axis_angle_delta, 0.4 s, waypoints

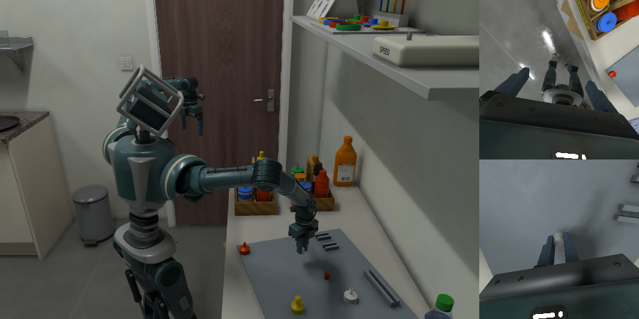R 355 -502 76, 1 0 -100, 98 -18 1, 18. L 334 114 415, 0 0 -100, 0 -100 0, 110. Base. Camera -642 -1172 982, 64 65 -41, 71 -71 -1

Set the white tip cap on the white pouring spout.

right position: -1.4 -9.9 1.0; rotation: -0.84 0.50 0.19 0.8; gripper: 0.0
left position: 0.0 0.0 0.0
base: 0.0 0.0 0.0
